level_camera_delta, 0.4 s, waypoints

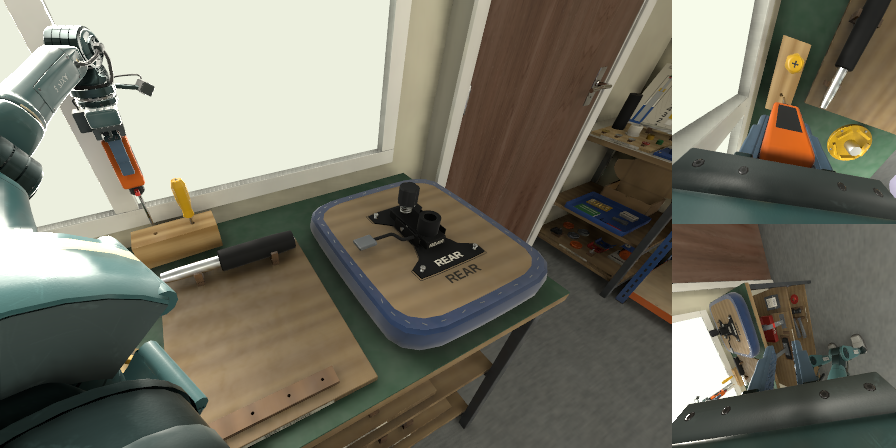R 561 266 -49, -21 77 60, 35 63 -69, 24. L -429 300 584, 0 100 -1, 54 -1 -84, 42. Base. Head 38 38. Camera 557, 0 61 79, 100 0 0

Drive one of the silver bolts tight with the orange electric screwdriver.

R500500499 L532466473500472501490 B500500500
